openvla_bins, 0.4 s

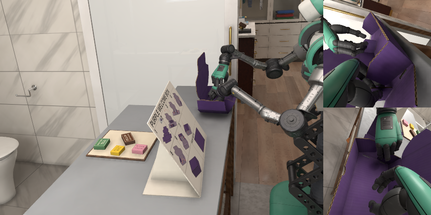R 340 -100 1687, 14 87 47, -60 45 -66, 23, tips 15 29 123, 23 67 124, 6 68 124, -10 40 65, -22 39 59. L 260 -11 1583, -47 66 59, -31 50 -81, 0, tips 12 -38 123, 23 -49 125, 2 -51 124, -10 -43 56, -22 -41 51. Base. Camera 645, -8 -92 -38

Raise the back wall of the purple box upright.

145 99 148 101 94 144 73 128 124 129 129 129 129 128 129 129 128 128 128 128 128 129 128 128 128 128 128 128 0 128 128 128 128 128 128 128 128 128 128 128 128 128 128 128 128 128 128
